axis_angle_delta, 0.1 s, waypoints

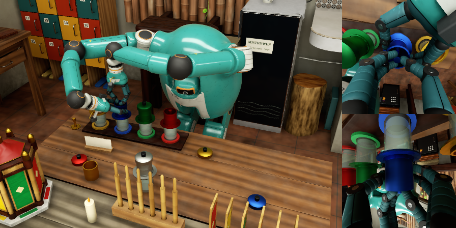R 366 -201 887, -79 29 -54, -34 -94 0, 47, tips 0 -33 145, 12 33 146, -12 31 146. L 364 -204 923, 0 -1 -100, 22 -98 1, 2, tips 0 10 144, 12 -10 145, -12 -9 145. Base. Camera 1443 648 1723, -74 -41 -54, -47 88 -2

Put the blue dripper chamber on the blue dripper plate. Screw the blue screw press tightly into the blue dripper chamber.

right position: 0.0 0.0 0.0; rotation: 0.94 0.02 0.33 0.1; gripper: 3.3; thumb: 0.0 2.9 -1.0; index: 0.0 -2.6 -0.7; middle: 0.0 -2.5 -0.8
left position: -0.4 0.1 -0.1; rotation: 0.00 -0.01 -1.00 48.7; gripper: 0.0; thumb: 0.0 -2.6 -1.6; index: 0.0 1.9 -1.0; middle: 0.0 1.9 -1.0
base: 0.0 0.0 0.0
